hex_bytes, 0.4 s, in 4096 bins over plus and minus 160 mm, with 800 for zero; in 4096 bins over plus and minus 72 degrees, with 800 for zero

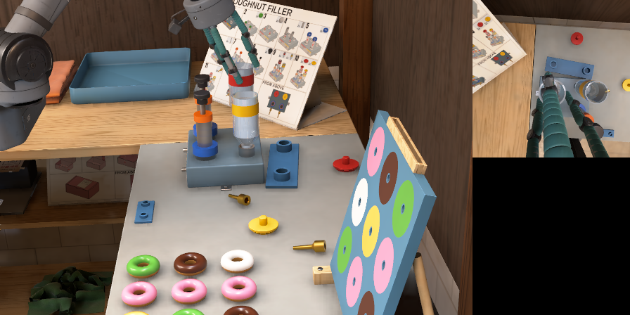R -15 552 1716, 36 92 13, 72 -19 -67, 60. Camera 764, -2 41 91, 100 4 0

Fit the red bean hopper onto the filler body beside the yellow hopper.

7CF7F38B980080080090B
